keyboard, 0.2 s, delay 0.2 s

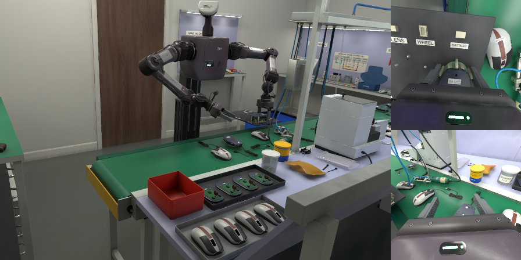R 236 480 1697, 89 38 -25, -27 -1 -96, 86. L 501 565 2042, 0 100 -1, 59 -1 -81, 71. Base. Camera 642, 2 32 95, 100 -6 0

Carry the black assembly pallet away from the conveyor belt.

R> d10 f11 w44 q2 j1 x9 L> f18 s1 x10
